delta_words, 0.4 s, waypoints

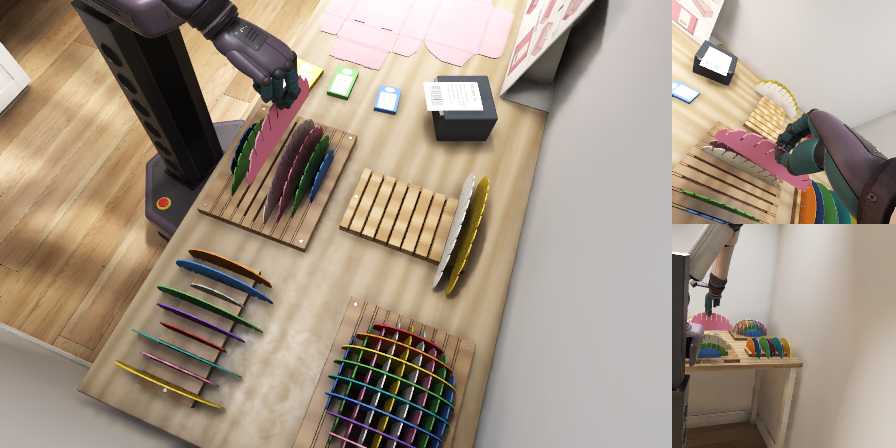R -76 532 489, 9 99 -7, 92 -11 -38, 0, tips 15 40 124, 23 53 125, 6 52 125, -10 42 56, -22 42 51. Base. Camera 754, 2 90 44, 100 -3 0

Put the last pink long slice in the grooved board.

R left 51 down 81 away 23 tipaway 0 open 1t501515495i499493498m500493497r500500500l501499500 B500500500
